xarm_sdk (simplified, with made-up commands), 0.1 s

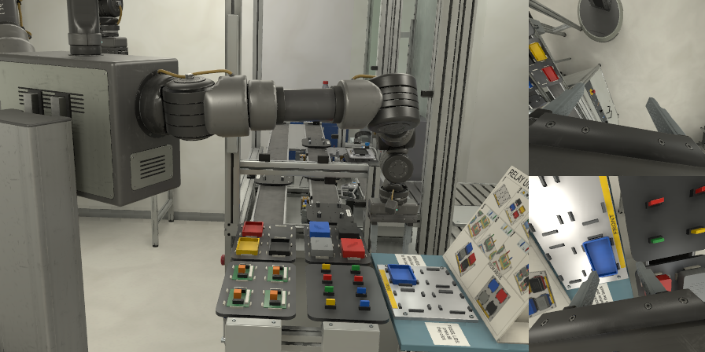R 510 -512 76, 1 0 -100, -49 87 -1, 66. L 374 292 438, 0 0 -100, 0 100 0, 110. Base. Camera -735 -925 598, 82 51 -26, 53 -84 2
right.set_servo_cartesian([510.4, -512.3, 75.9, -179.7, 0.3, -150.7])
right.set_gripper_position(511)
left.set_servo_cartesian([373.8, 291.8, 437.8, 180.0, 0.0, -180.0])
left.set_gripper_position(850)
base.move(0.0, 0.0, 0.0)

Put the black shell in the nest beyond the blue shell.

right.set_servo_cartesian([503.0, -458.4, 79.7, -179.8, 0.2, -150.6])
left.set_servo_cartesian([374.9, 292.1, 437.1, 180.0, 0.0, -180.0])
